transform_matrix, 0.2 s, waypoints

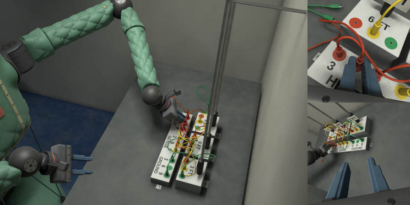R 630 -206 307, 60 58 -55, 31 -81 -50, 31. L 832 332 67, 67 23 -70, 33 -94 0, 12. Base. Camera 1032 -835 1249, -21 71 -68, 95 30 1
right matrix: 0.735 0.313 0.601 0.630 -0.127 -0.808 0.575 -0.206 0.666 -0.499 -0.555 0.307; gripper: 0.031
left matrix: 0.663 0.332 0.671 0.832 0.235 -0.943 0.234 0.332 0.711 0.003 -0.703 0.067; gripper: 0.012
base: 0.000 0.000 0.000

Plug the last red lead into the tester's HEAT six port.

right matrix: 0.735 0.313 0.601 0.630 -0.126 -0.809 0.575 -0.205 0.666 -0.498 -0.555 0.307
left matrix: 0.678 0.332 0.656 0.832 0.238 -0.943 0.232 0.332 0.696 -0.001 -0.718 0.059; gripper: 0.000
